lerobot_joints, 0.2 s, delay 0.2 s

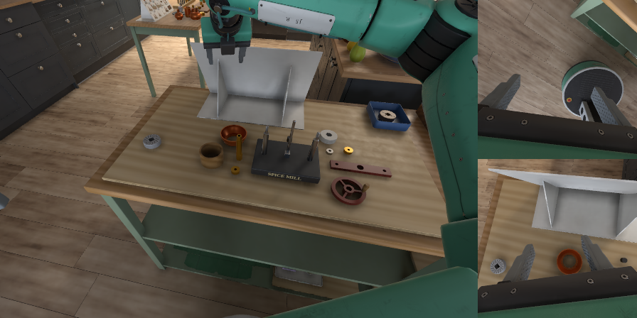R joints 108 26 -93 85 -105 82 65, 743 -110 286, 57 -5 -82, -9 -100 0, 72. L joints 98 81 -80 121 100 -104 42, 436 420 191, 0 0 -100, 0 -100 0, 110. Torso joints 536. Base. Camera 133 -16 527, 68 -15 -72, -21 -98 0
{"right_j1.pos": 108.4, "right_j2.pos": 26.0, "right_j3.pos": -92.8, "right_j4.pos": 85.3, "right_j5.pos": -105.5, "right_j6.pos": 81.5, "right_j7.pos": 65.2, "right_grip.pos": 65, "left_j1.pos": 97.5, "left_j2.pos": 81.0, "left_j3.pos": -80.5, "left_j4.pos": 121.3, "left_j5.pos": 99.9, "left_j6.pos": -103.7, "left_j7.pos": 41.6, "left_grip.pos": 100, "t1.pos": 535.7, "forward.pos": 0.0, "left.pos": 0.0, "turn_left.pos": 0.0}

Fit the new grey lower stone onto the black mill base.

{"right_j1.pos": 105.1, "right_j2.pos": 16.9, "right_j3.pos": -92.7, "right_j4.pos": 80.8, "right_j5.pos": -105.7, "right_j6.pos": 75.1, "right_j7.pos": 59.6, "right_grip.pos": 65, "left_j1.pos": 97.6, "left_j2.pos": 81.0, "left_j3.pos": -80.4, "left_j4.pos": 121.3, "left_j5.pos": 100.0, "left_j6.pos": -103.8, "left_j7.pos": 41.7, "left_grip.pos": 100, "t1.pos": 534.9, "forward.pos": 0.0, "left.pos": 0.1, "turn_left.pos": 0.0}
